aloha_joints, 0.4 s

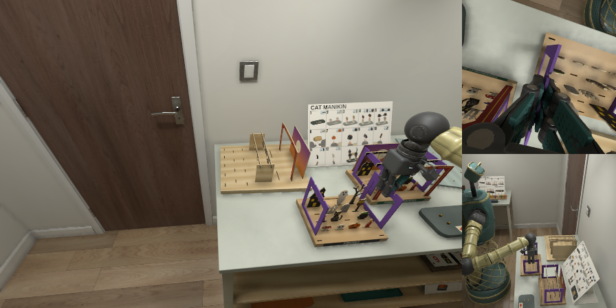R joints 140 98 48 117 -91 -100 -154, 514 -598 162, 0 0 -100, 7 100 0, 2. Torso joints 611. Base. Camera 135 -15 673, 78 -13 -61, -16 -99 0
[2.452, 1.703, 0.838, 2.050, -1.596, -1.746, -2.684, 0.02, 0.611, 0.000, 0.000, 0.000]

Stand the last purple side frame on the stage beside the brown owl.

[2.445, 1.707, 0.831, 2.051, -1.605, -1.733, -2.685, 0.00, 0.611, 0.000, 0.000, 0.000]
